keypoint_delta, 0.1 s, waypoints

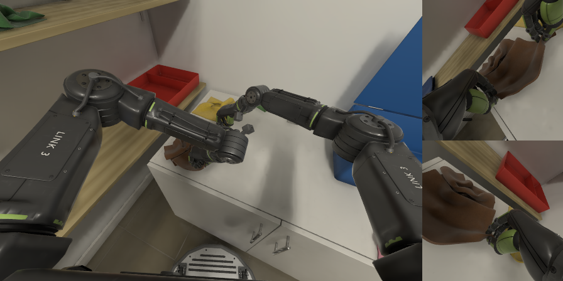R 60 496 504, 1 100 1, -85 0 53, 0, tips 16 45 122, 25 57 125, 4 56 125, -12 52 122, -28 53 110. L -17 484 318, -1 100 1, 72 1 -69, 0, tips 15 -44 122, 18 -61 126, 5 -57 125, -12 -53 121, -27 -55 109. Base. Head 3 49. Camera 569, 0 75 66, 100 0 0

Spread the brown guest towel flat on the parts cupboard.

R521457497500499499501499500t503526486i495483493m501492497r500501500l500500500 L509458496502500501502500501t504474487i501521492m500509496r500499500l500499500 B500500500 E495498
